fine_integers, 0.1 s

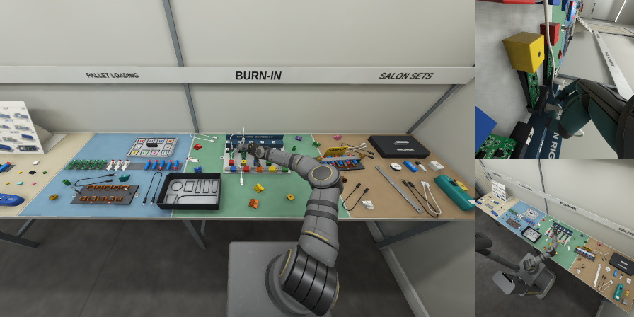R 700 125 46, 80 -7 -60, 18 98 11, 3, tips 13 28 90, 15 48 93, 6 38 53. Base. Head 0 48. Camera 18 158 698, 67 0 -74, 0 -100 0
69987,12534,4643,2597,22015,290,277,1252,2758,9041,1543,4824,9264,555,3764,5266,0,0,0,0,8392

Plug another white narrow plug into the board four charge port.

69843,12549,3785,2666,22045,232,0,1942,5518,6898,2249,2067,6636,558,3742,5290,-7,0,0,-6,8393
